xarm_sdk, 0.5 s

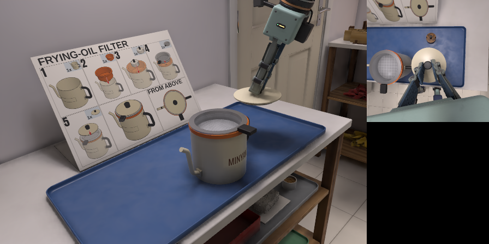R 420 -116 986, 37 4 -93, 12 -99 1, 23. Camera 117 508 1221, 60 -67 -43, -77 -64 -8
arm.set_servo_cartesian([419.6, -116.4, 986.2, 179.7, -21.6, 7.2])
arm.set_gripper_position(143)

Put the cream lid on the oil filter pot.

arm.set_servo_cartesian([425.4, -28.2, 1017.1, 180.0, -21.7, 16.1])
arm.set_gripper_position(0)
